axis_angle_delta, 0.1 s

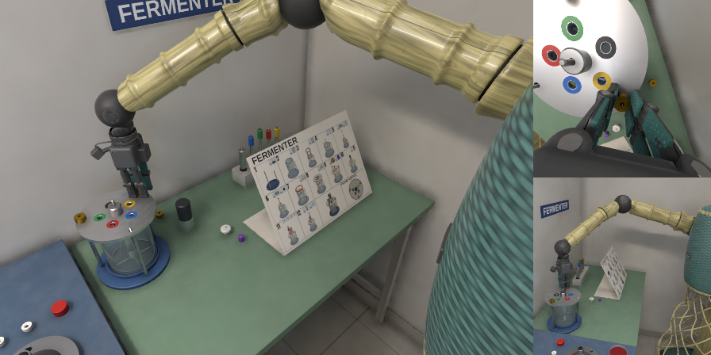R 916 -17 205, -1 0 -100, 53 -85 0, 22. Base. Camera 208 408 784, 46 -66 -59, -83 -56 -2

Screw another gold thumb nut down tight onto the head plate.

position: 0.3 0.1 0.2; rotation: -0.02 -0.02 -1.00 27.7; gripper: 0.0
base: 0.0 0.0 0.0
